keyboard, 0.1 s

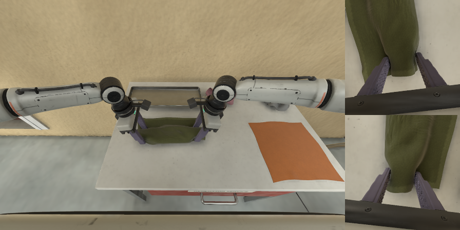R 108 512 300, -18 98 0, 0 0 100, 54. L -129 511 292, 18 98 0, 0 0 -100, 62. Base. Head 0 52. Camera 1331, 0 79 62, 100 0 0

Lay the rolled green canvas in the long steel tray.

R> x10 L> r1 w1 x10
